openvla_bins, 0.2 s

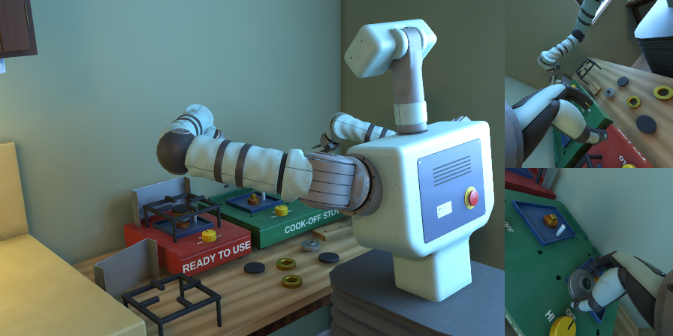R 199 24 1914, 2 96 29, -79 -16 59, 49, tips 12 8 105, 20 70 106, 5 70 105. L -42 34 1559, 7 95 30, -84 21 -50, 50, tips 13 -8 104, 20 -71 105, 6 -71 106. Base. Camera 724, -4 -96 -28

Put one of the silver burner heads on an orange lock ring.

118 117 161 129 146 133 107 128 128 128 128 128 128 128 128 128 128 128 128 128 128 128 158 128 128 128 128 128 128 128 128 128 128 128 128
